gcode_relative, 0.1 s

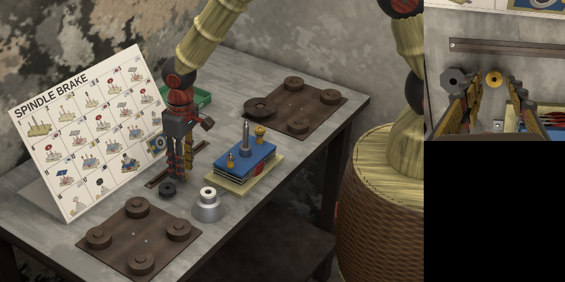R 597 -41 41, 0 0 -100, -31 -95 0, 40. Base. Camera 223 1225 1072, 19 -79 -58, -97 -22 -1

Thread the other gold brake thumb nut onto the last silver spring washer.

G91 G1 X0.3 Y-0.4 Z-5.4 A-0.2 B0.0 C-0.3 S39.6
